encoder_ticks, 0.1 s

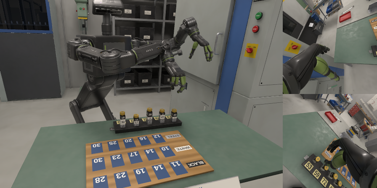R joints 85 3 -77 84 45 -101 85, 535 59 206, 0 1 -100, 98 -22 0, 34, tips 15 22 124, 24 71 126, 6 72 125, -10 41 66, -21 39 60. L joints 93 64 -62 104 76 -90 35, 501 330 336, 0 0 -100, -100 0 0, 96, tips 15 12 123, 21 -106 124, 4 -106 125, -13 -107 122, -28 -104 102. Torso joints 351. Base. Camera 994 -674 480, -65 68 -34, 71 70 3
3013,2079,1170,3001,2565,904,3015,34,15,22,124,24,71,126,6,72,125,-10,41,66,-21,39,60,3104,2781,1345,3226,2909,1025,2451,96,15,12,123,21,-106,124,4,-106,125,-13,-107,122,-28,-104,102,351,0,0,2048

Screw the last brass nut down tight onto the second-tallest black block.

done
